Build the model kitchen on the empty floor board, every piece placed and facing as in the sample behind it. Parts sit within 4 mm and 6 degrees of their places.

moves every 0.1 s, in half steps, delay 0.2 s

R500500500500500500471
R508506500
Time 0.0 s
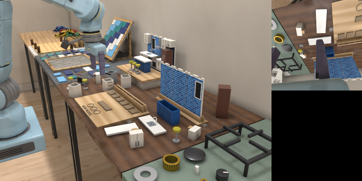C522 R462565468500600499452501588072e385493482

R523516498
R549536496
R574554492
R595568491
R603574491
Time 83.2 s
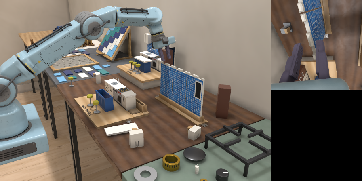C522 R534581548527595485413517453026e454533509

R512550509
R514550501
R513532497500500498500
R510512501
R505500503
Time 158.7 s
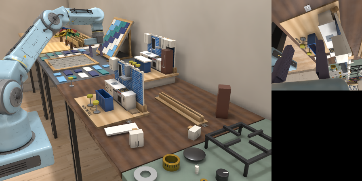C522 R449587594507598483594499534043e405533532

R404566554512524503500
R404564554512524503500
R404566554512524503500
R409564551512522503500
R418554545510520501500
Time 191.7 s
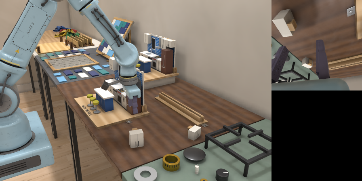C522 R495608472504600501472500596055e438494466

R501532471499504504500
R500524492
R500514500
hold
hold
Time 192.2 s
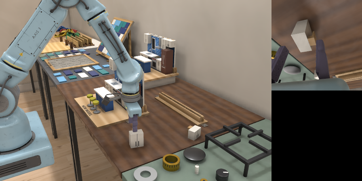C522 R495618462499600500475500597055e448500462

hold
R508518500
R516536500499500498500
R516546500
R510542501
R505526497500502500500
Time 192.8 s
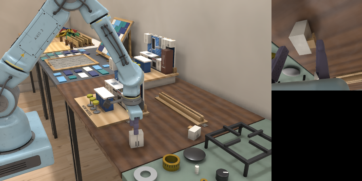C522 R496622461500600500475500597055e451503462

R501508496500502500482
R499500496500500500500
R500500498
hold
R500498500500500500492
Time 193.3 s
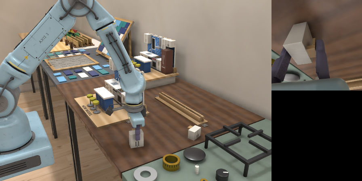C522 R497627461500600500476500597041e456507462

R500482500
R500460502
R499424510500504500500
R500394523500512500500
R498388549500530500500
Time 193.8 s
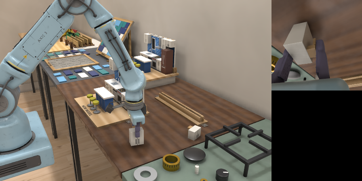C522 R498623461500600500476500597041e453504462

R498400580500548500500
R498422607500562502500
R496440621500570502500
R497452625500574500500
R497454625500574500500
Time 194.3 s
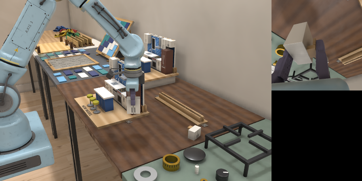C522 R497597477500600500510500599041e435494471

R497454625500574500500
R498456623500572500500
R498462613502564500500e480528565
R502468599502552500500
R511480589500532500500
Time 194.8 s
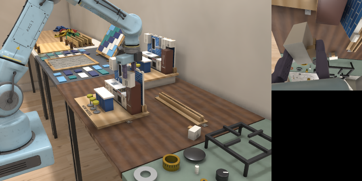C522 R496584511500600499571501570041e426497489

R515494578500514500500
R515510555
R510520527
R504516509
hold
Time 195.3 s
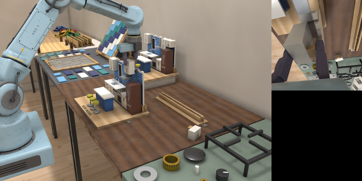C522 R499581534500600499587501549041e428507503

hold
hold
hold
R504500501500502500500
R510502502
R512504503500502498500
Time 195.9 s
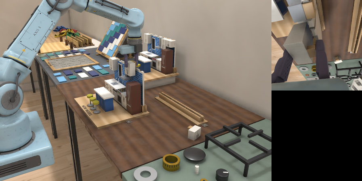C522 R499582535500600500587500549041e428508503

R507508504
R501510502
R502512500
R500512500
R500510500
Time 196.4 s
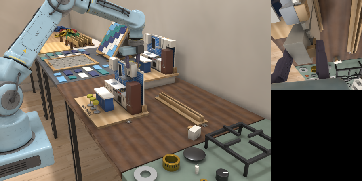C522 R501584535501600500588499548041e429510504

R500510500
R500510500
R500510500
R498512500
R498512500
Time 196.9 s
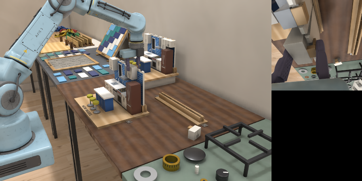C522 R501587535501600500588499548041e430510505

R500510500
R500508500
R500506500
hold
hold
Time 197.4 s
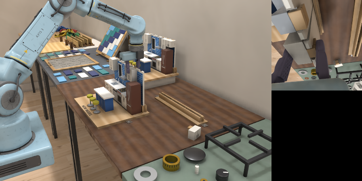C522 R501590535501600500588499548041e430511505

R500502500500500500510
R500502500500500500509
hold
hold
R502498500
R504498501
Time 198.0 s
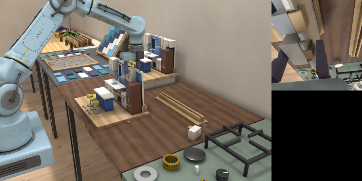C522 R501590535501600500588500548050e430511505

R503492503
R501476502
R502454499500498500500
R507432489500492500500
R518432476500482500500
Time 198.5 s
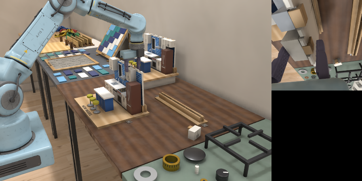C522 R502586536501600500588500548050e430511505

R535464453500462500500
R550506432500444500504
R557544420500436500500
R563562413500430500500
R566570409500426500500
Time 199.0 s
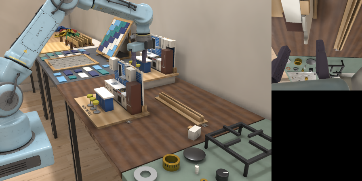C522 R512580522501600500563500578054e438507494

R564568411500426500500
R561568412500428500500
R564568411500428500500
R564568409500426500500
R564568411500426498500
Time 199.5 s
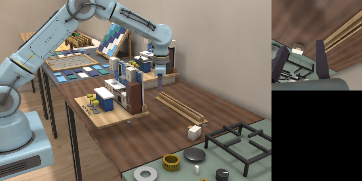C522 R527597500500600500506500600054e453513483

R564568411502428499500
R561566412500430500500
R557560422500436500500
R544550441500450498500
R526542463500468498500
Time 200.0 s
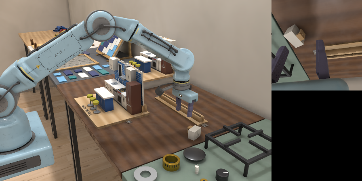C522 R544615476499600500442500582054e471527466

R512528485500486498500
R505514497500496500500
hold
hold
hold
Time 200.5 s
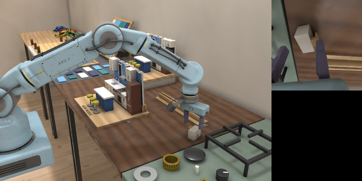C522 R550623469500600500427500568054e477536459

R500500500
R501502502
R506506510
R510518517
R509536515499500498500
R504544507
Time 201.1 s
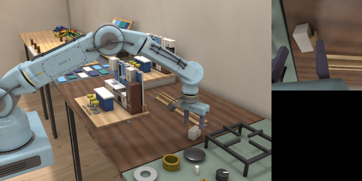C522 R550624470500600500427500568054e478537460

R501538502500500500500
R502526500
R503512497
R503502497500500500483
hold
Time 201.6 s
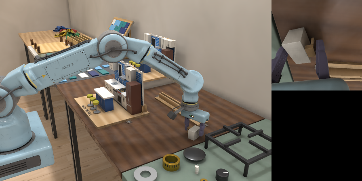C522 R551633472500600500427500568054e480543461

R500500498
hold
R500500500500500500492
hold
R500496502500502500500
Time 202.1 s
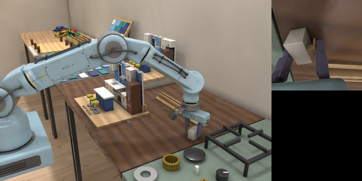C522 R552633471500600500427500568041e480544461

R495484505500506500504
R482468514500518500500
R462452530500540500500
R443436547500562500500
R430424557498576500500e437416562
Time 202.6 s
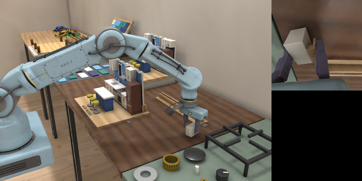C522 R548627474500600500439500579041e477536464

R422418563498586501500e425416570
R422418565500586502500e420426562
R422418565500586502500
R419416566500588502500
R419416566500588500500
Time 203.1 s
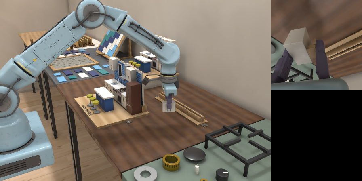C522 R528605491500600500511500599041e457515480

R422418563500586500500
R424420563500584502500
R433428561500574502500
R451446562500558502500
R480468569500534502500
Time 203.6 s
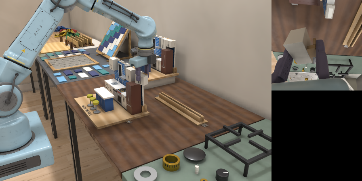C522 R509585507500600500574500567041e437504489

R503490569500516500500
R509512546
R507518522
R502512509
R501504502
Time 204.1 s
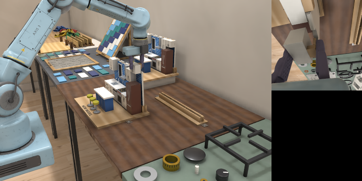C522 R505581522500600499588500548041e431505497

hold
hold
R501502502
R501504504503500497500
R503506505503502495500
R501508504
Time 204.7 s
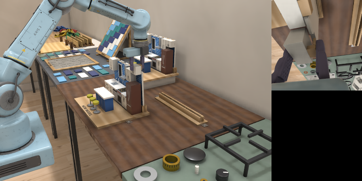C522 R506582522500600500587500549041e432506498

R501510502500500498500
R502512500
R500512500
R500512500
R500512500
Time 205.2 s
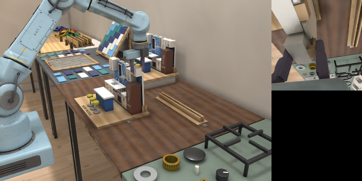C522 R506585523503600502588496548041e431507499

R502510500500500502500
R504510501
R504510501497500503500
R501510502
R503510503497498503500
